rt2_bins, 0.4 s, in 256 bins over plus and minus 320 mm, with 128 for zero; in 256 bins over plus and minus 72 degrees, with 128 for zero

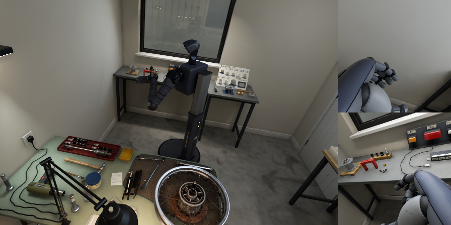R 475 -201 289, 71 41 -57, 50 -87 0, 49, tips 15 3 124, 15 91 125, 6 44 74, -10 40 66, -21 39 59. L 524 200 328, 71 -41 -57, -50 -86 0, 49, tips 15 -15 124, 21 -79 126, 4 -79 125, -13 -79 122, -27 -81 109. Base. Camera -907 1453 1157, 52 -66 -54, -74 -67 11

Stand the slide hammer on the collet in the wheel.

0 128 128 128 128 128 128 124 128 128 128 128 128 128 128 128 128 128 128 128 128 128 128 128 128 128 128 128 128 126 128 128 128 128 128 128 128 128 128 128 128 128 128 128 128 143 129 137
